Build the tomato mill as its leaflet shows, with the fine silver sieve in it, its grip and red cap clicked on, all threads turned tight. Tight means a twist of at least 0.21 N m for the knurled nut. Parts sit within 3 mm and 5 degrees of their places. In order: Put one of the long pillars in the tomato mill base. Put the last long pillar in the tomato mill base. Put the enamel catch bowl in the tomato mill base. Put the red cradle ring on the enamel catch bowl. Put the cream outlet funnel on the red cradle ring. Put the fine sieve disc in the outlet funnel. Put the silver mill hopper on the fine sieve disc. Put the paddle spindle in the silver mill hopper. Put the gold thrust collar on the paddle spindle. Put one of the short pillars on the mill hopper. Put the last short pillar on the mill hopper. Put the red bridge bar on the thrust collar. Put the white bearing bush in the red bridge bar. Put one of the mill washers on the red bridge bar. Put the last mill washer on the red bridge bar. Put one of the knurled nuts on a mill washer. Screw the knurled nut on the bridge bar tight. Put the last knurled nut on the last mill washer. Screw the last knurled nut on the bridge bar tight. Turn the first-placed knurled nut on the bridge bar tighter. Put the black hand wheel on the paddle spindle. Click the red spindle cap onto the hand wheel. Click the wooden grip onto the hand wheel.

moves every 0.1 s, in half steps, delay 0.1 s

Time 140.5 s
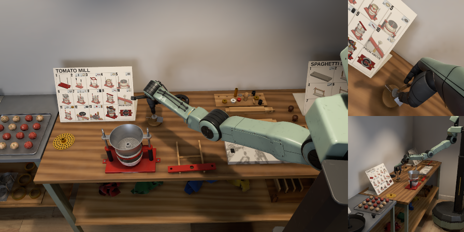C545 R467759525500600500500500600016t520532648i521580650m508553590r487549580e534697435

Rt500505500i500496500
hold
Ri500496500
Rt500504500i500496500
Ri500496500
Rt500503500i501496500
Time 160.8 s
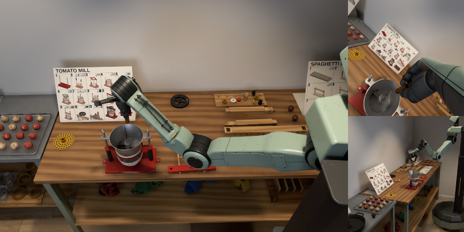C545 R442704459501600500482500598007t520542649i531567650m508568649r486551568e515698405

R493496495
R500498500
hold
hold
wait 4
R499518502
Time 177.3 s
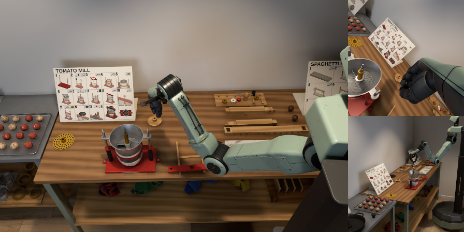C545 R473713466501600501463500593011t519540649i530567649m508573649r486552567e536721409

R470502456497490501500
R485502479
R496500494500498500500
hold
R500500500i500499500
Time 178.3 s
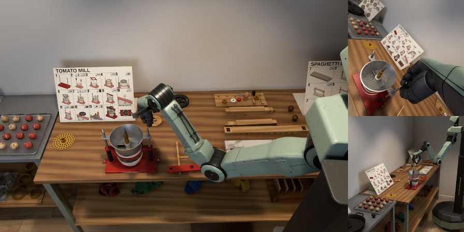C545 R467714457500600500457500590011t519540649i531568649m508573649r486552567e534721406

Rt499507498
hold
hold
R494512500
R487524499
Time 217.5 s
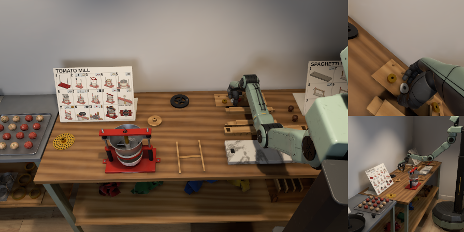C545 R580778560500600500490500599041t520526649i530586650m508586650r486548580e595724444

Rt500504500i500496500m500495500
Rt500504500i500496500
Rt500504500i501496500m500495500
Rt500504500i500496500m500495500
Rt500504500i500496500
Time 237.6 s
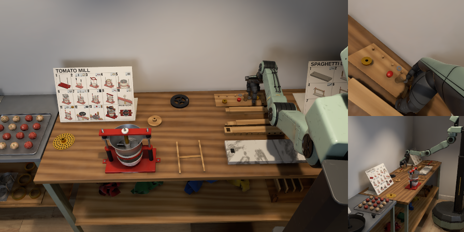C545 R605772562502598478495522597047t520511649i519601650m508553590r486548580e605705459

R454490518502514486500
R447494513502518484500
R452500507502514486500
R464502503502508490500
R481506499500504496500
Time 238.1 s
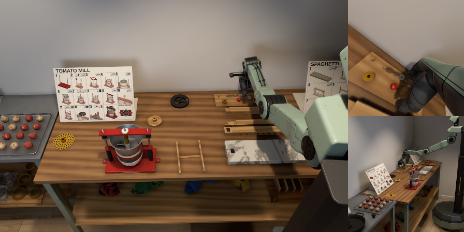C545 R593771565511597478509521597047t520511649i519602650m508553590r486548580e594700462

R494502500
hold
hold
hold
R500512500
R500524500
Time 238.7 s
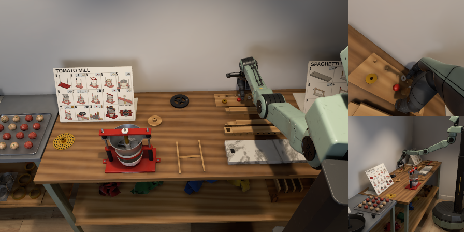C545 R592771565512597477510521597047t520511649i519602650m508553590r486548580e594699463

R500524500
R500520500
R500514500
R500508500
R500504500
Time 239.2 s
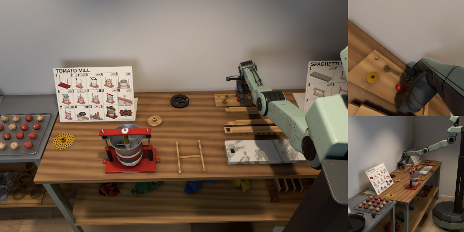C545 R592777565512597477510522597047t520511649i519602650m508553590r486548580e594696464

R500504500502498501500
R494504504503488503500
R488504508505478504500
R484504507504478506500
R481504503502484505500
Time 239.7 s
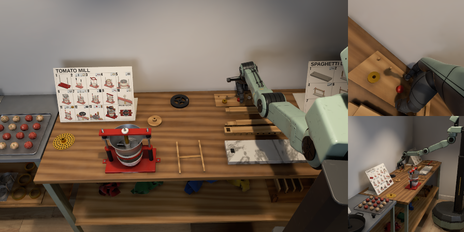C545 R591777566512598482499518598047t520511649i519601650m508553590r486548580e595699463

R480504503500490504500
R477504499499496504500i501501500
R476502497498498506500
R478502495498500506500
R481502493497502507500
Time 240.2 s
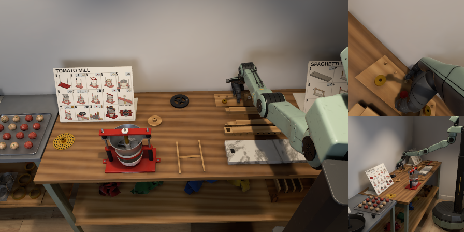C545 R585777567509598483492518598047t520511649i519602650m508553590r486548580e594699463

R482502486494504509500
R485502483494504509500
R490502481495504507500
R494502478494506504500
R496502477493506501500
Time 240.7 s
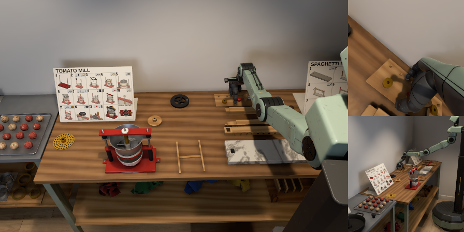C545 R580777563502598480494520598047t520511649i520603650m508553590r486548580e593705459

R499502476493506501500i501499501
R501502477494506500500i501498501
hold
R500504494
R501498496i500498500
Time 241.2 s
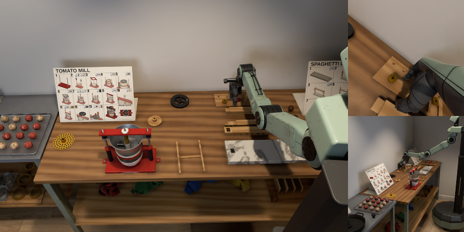C545 R580777558501597477498523597047t520511649i520602651m508553590r486548580e593709456

R501490498
R501480498500500500500
R501472498502500501500i499500499
R501482498502500501500
hold
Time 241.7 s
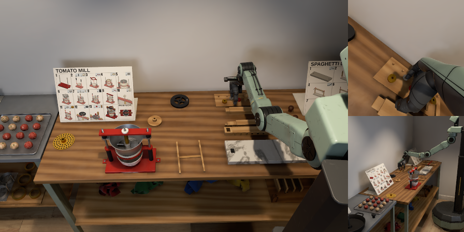C545 R580772558500598478498522598046t520511649i520601650m508553590r486548580e593711455

Ri500501500
hold
R499500502t500500499i500499497
R501502513508498501500t500504494i500495491
R502508527517496500500t501508486i501492486
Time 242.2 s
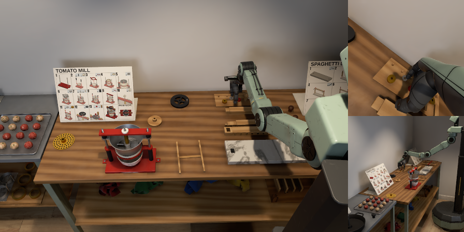C545 R580772558500598479498521598046t520511648i520600648m508553590r486548580e593711455

R501512535522496500500t502511481i502491484
R502514538523496501500t502508486i503491489
R502512531521496502500t501505493i502491495
R502510522516496502500t500506498i500497499
R501504513t500503499i500496500
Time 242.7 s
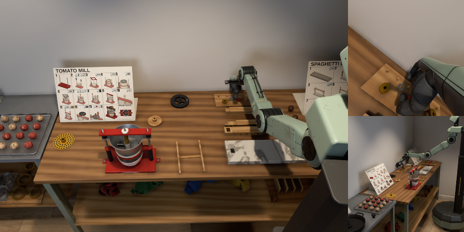C545 R580775568500600497494503600025t522524629i523585631m508553590r486548580e594713454

R500500506504500500500t500501500
R499500502t501500500
Rt500501500
Rt500502499i500498499m500500499r500500499
Rt500501500i500501500m501500500
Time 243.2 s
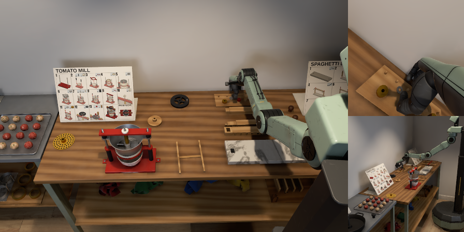C545 R581776569500600500493500600020t522528628i523582630m508553589r486548580e594713454

Rt500502500i500501500m501500500
Ri500501500m500500501
R500502500t500501500m499500500r500500501
R500514500
R500528500
R500534500
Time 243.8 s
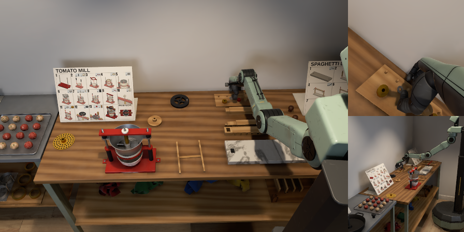C545 R581779569500600500493500600019t522530629i523583630m508553590r486548580e594712454

R500530500
R500524500
R500516500
R500508500
hold
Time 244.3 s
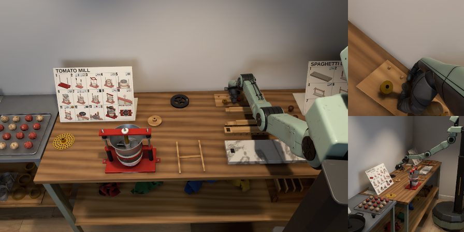C545 R580785570500600500493500600019t522530629i523583630m508553590r486548580e594711456

R501502498i500500501
hold
Rt500501500i500499501
Rt500505500i500496500
Ri501495500
hold
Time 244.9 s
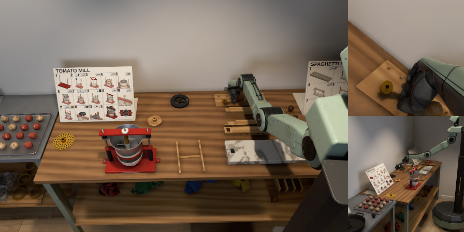C545 R581785569500600500493500600016t522532629i523581630m508552589r486548580e594711455

Ri501495500
Rt500501500i500496501
Rt500501500i500496501
Rt500503500i500496501
Rt500503500i500495500
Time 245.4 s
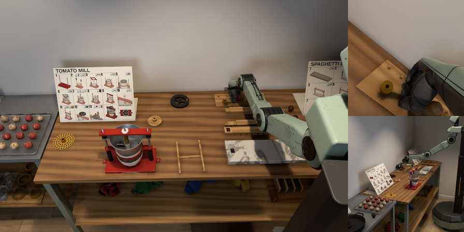C545 R581785569500600500493500600009t523535629i524575630m508552589r486548580e594711455

R500502500t499504500i500495500
Rt500501500i499500500
Rt500501499i500498499m500500499r500500499
Rt501503498i501497498m500500496r500500496
R500494500
R500486500i500496499m500500496r500500496
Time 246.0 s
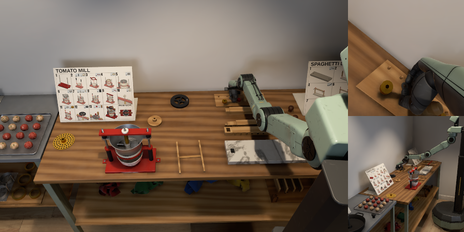C545 R581785569500600500493500600006t523537629i524572630m508553587r486548578e594711455

R500482500i500496499m500500496r500500497
R499482497r500500497
R490476492500498500500t500502499i501498499m501500496r500501497
R481470482
R465470464500498500500m500500499r500501499
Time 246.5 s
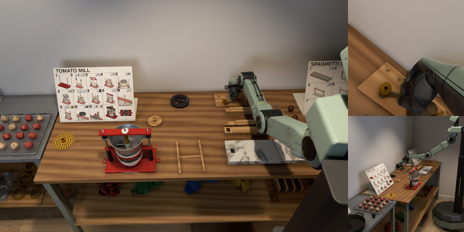C545 R579779568500600500493500600007t523537629i524572631m508553581r486549573e593716452

R451470450500496500500i500498499m500500501
R443468444498496499500t500503499i500497499
R437466438498496499500t500504499
R430466433497494501500i500496499m500500499r500501499
R429464430497494501500t500505498m500501498r500501498
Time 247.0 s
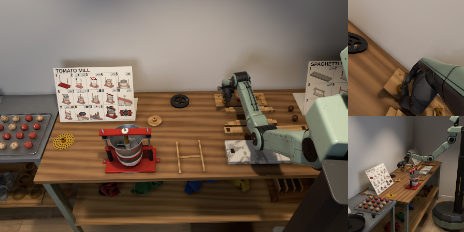C545 R564770553500600501489499599006t522537629i524572631m508553582r486550572e587728438

R431462431498494499500i501495498m500501497
R431464431498494499500r500500498
R431464431497494501500
R431464431497494501500
R428462432498494499500
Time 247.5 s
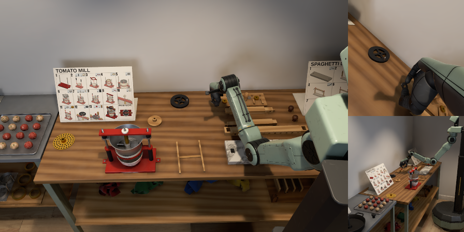C545 R545760534500600501484499599007t522537629i524572631m508554579r486550570e580735428

R429464430498494499500
R429462430497494501500
R431462431497494501500
R430464433498494499500
R428464432498494499500
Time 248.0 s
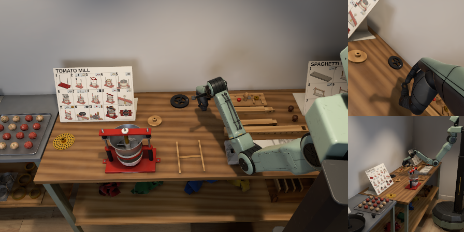C545 R525749515500600501479499598007t522537629i524572631m508554579r486550569e572737421

R428462432
R430462433498496499500
R429462430498494499500
R429462430497494501500
R431462431497494501500
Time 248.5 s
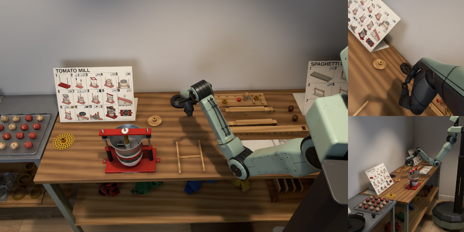C545 R506739496500600501475499597007t522537629i524572631m508554579r486550569e561735416

R430462433498494499500
R432462434500494500500
R431462431500494500500
R431462431498494499500
R431464431498494499500
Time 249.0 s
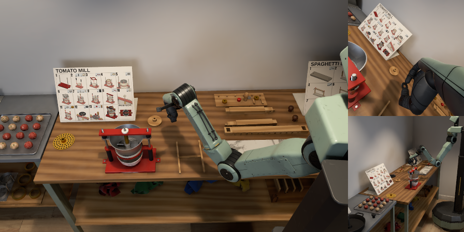C545 R486728477500600501469499595007t522537629i524572631m508554579r486550569e548730411

R433464432500494500500
R435462433500494500500
R445474443
R465492464497498501500
R483502484
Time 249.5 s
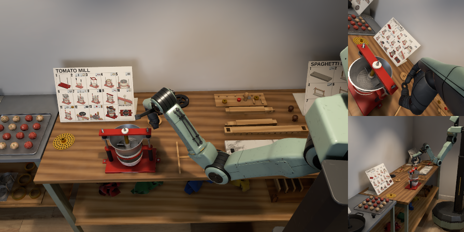C545 R469720459500600501465499594007t522537629i524572631m508554579r486550569e537724405

R493502495t501504499
Rt501503499i501497498m500500501r500500501
Rm500499502r500500502
Ri500497498
Rm500499502r500499502
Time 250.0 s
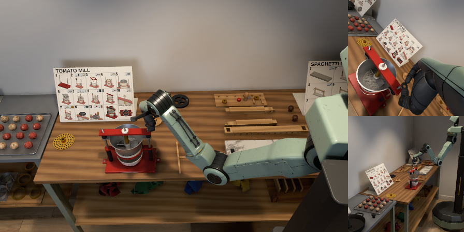C545 R467720458500600500465500594007t523537629i525572631m508553580r486550571e536724404

hold
hold
hold
hold
R497514503
R494526504
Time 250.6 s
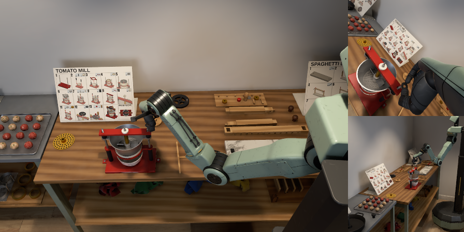C545 R467722458500600500465500594006t523537629i524572631m508552581r487549572e537725404

R496528505
R497522503
R500516500
R500510500
R500508500
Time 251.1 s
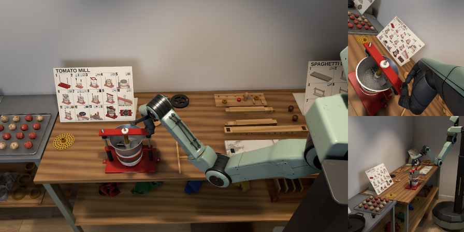C545 R466727459500600500465500594006t523537629i524571630m508552581r487549572e539727404

hold
hold
R497504501t500504498
Rt500505498i500497500m500501499r500501499
R498504499m500501498r500501498
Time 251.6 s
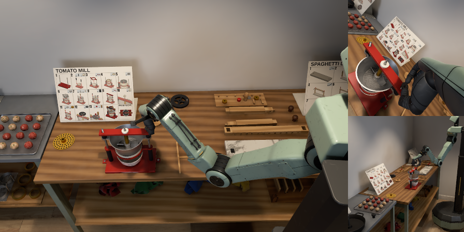C545 R466727459500600500465500594006t523537629i524571630m508552581r486549572e539727404

R500502496m500501497
R502500494i501496498r500501498
R503498497
R504498501
hold
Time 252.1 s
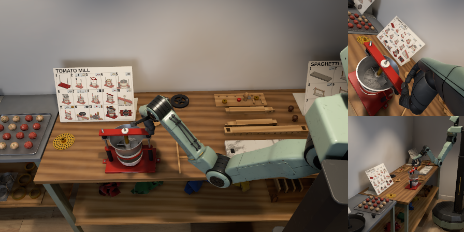C545 R466728459500600500465500594006t522538629i524572631m508553578r486551569e539727403

R500500500
hold
hold
R498506499
R501514498
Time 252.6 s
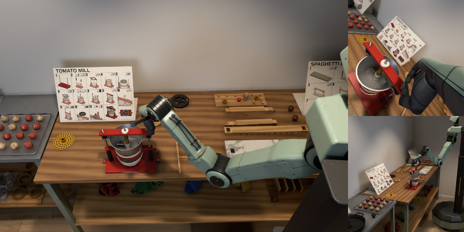C545 R466728459500600500465500594006t522537629i524572631m508553578r486551569e539727403

R501516498
R500514500
hold
hold
R500502500
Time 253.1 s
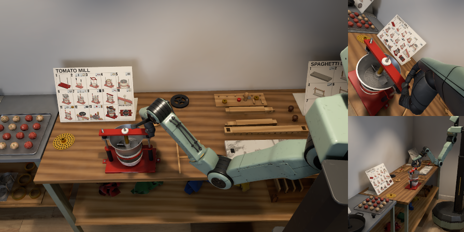C545 R466731459500600500465500594006t522537629i524572631m508553578r486551569e540728403

hold
Rt500503499i500496499
Rt500501500i500499500
Rt500499500i500501500
hold
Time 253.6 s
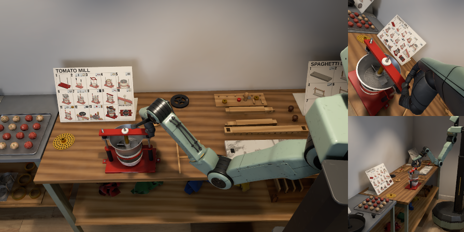C545 R466731459500600500465500594006t522537629i524572631m508553578r486551569e540728403

Rt500498500i500502500
hold
Rt500496500i499504500
Rt500494500i499510500m500499503r500499503
Rt500491501i498514500m500499507r500498506
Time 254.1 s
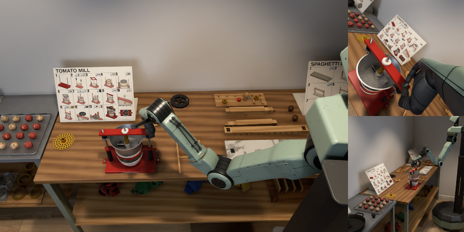C545 R466731459500600500465500594012t522533629i524576630m508553579r486551570e540728403

Rt500494500i498513500m500499508r500498508
Rt500496500m500500507r500499506
Rt500499499i500499500m500500505r500499504
Rt500501499
Rt500502500i500496500r500500502
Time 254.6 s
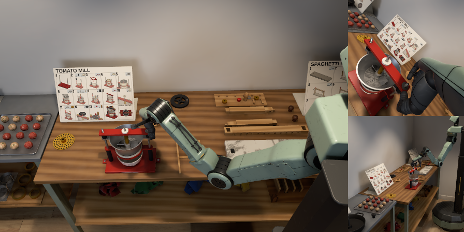C545 R466731459500600500465500594023t522527628i522586630m508552589r487548579e540728403

Ri500498500
hold
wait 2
R501476498t500499500
R506456502t500501499i500498499m500500499r500500498
R531464525t500499500i500499500m499500500r500499500
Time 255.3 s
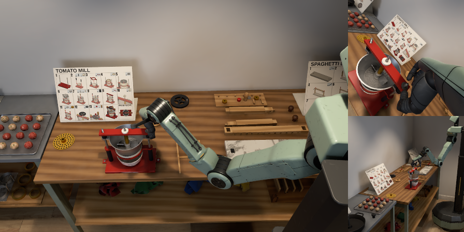C545 R466729459500600500465500594020t522529629i523584630m508552589r487549580e540728403

R560482550500504500500t500501500
R578494564500506500500t500503500i500497500m500500498r500500498
R583496566500506500500t500501500i500499500m500500501r500501500
R583496566i500500501
R583498566501504498500r500500502
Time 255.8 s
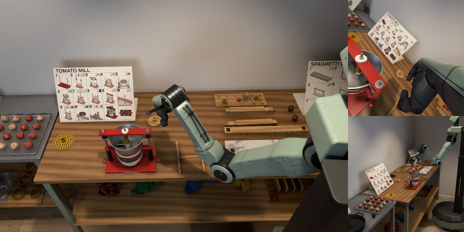C545 R485724474499600500468500595017t522531628i523582630m508552589r487549578e548729413

R583502566501506498500i500501500
R581508565500506500500
R580514565500506500500
R580520565500506500500
R578526564501504498500
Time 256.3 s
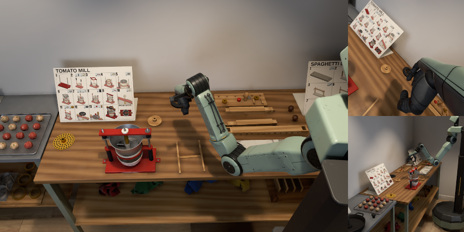C545 R508726492499600500473500596018t522530629i523583630m508552590r487548580e560732421

R579532562501506498500
R579534562500506500500
R580532565502504501500
R580532563502506501500
R579534562
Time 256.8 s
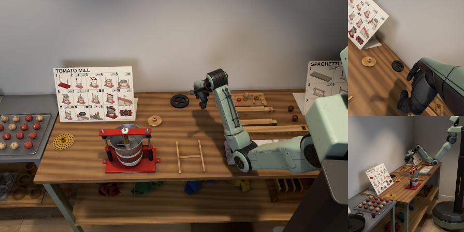C545 R530735510500600500477500597018t522530629i523583630m508552590r487548580e573735425

R577534561501506498500
R579534562501506498500
R578532564502506501500
R578532564
R580532563503504499500
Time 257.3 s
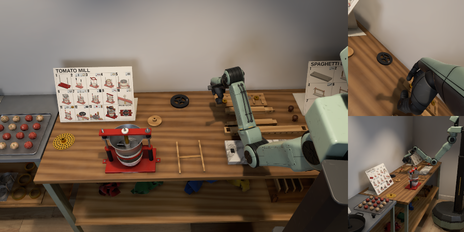C545 R550743525500600499482501598019t522530629i523583630m508552590r487548580e582734429

R580532563503506499500
R578532564502506501500
R576532563502506501500
R578534564503506499500
R578532564503506499500
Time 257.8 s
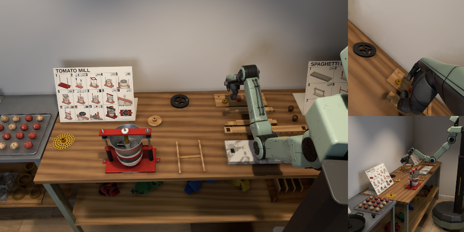C545 R574754544500600499487501599019t522530629i523583630m508552590r487548580e594730438

R578532564
R578532564503504499500
R578532564503506499500
R577532561503506499500
R564538554503504499500
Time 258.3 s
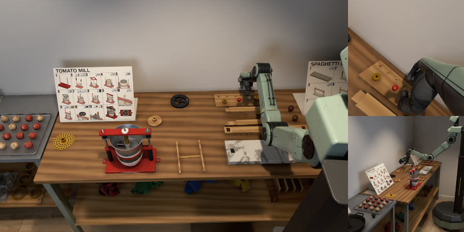C545 R597763562500600499492501600019t522530629i523583630m508552590r487548580e603719449

R551546544503504499500
R530548527
R511542511
R501526503
R497510501
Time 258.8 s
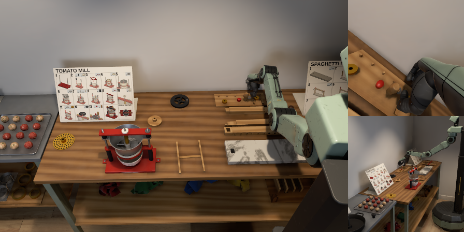C545 R607775570500600499494501600019t522530629i523583630m508552590r487548580e607712455

R497502501502500501500
hold
hold
hold
hold
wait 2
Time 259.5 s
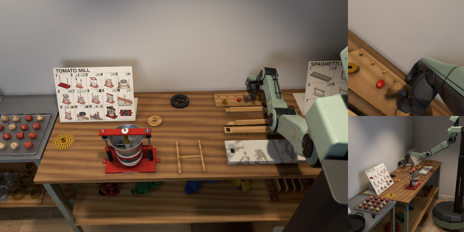C545 R607776570500600500494500600019t522530629i523583630m508552590r487548580e607712455

R501516498
R499530497
R501534498
R500530500
R500524500
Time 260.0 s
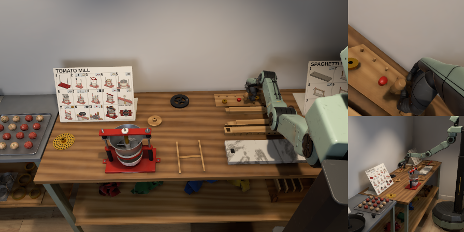C545 R607783570500600500494500600019t522530629i523583630m508552590r487548580e607711455

R500514500
R500506500
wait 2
Rt500503500i500497500
Rt500505500i500496501
Ri500496501
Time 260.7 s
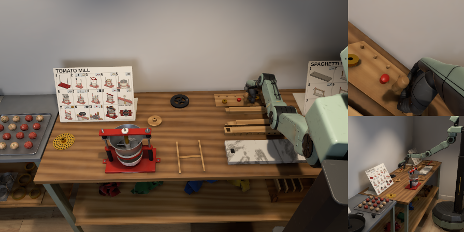C545 R607785570500600500494500600017t522531629i523581630m508552590r487548580e607710456

Ri500496500
Ri501495500
Rt500501500i501495500
Rt500502500i500495500
Rt500503500i500495500
